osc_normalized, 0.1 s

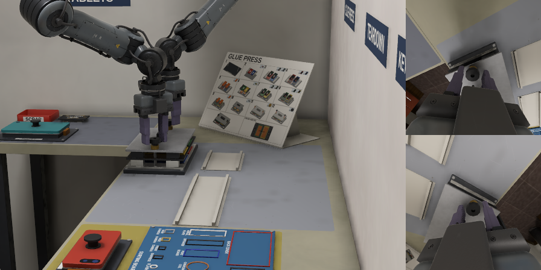R 40 -50 94, 0 0 -100, -76 -65 0, 43. L 44 168 95, 0 0 -100, 81 -59 -1, 44. Base. Camera 380 -1779 556, -12 96 -25, 99 12 -1

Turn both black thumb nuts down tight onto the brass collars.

[0.000, 0.000, 0.000, 0.000, 0.000, 0.088, 0.09, 0.000, 0.000, 0.000, 0.000, 0.000, 0.082, 0.07, 0.000, 0.000, 0.000]
